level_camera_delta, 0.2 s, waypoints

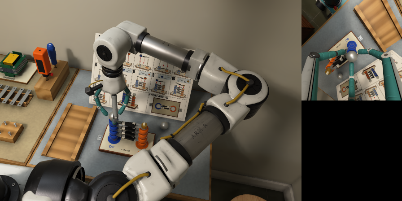R -67 714 571, 0 100 0, -20 0 98, 41, tips 0 -27 199, 23 13 199, -23 13 199. Base. Camera 870, 6 74 67, 100 -9 0

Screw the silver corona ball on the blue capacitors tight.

R500500500500444500500t500500500i500500500m500500500 B500500500
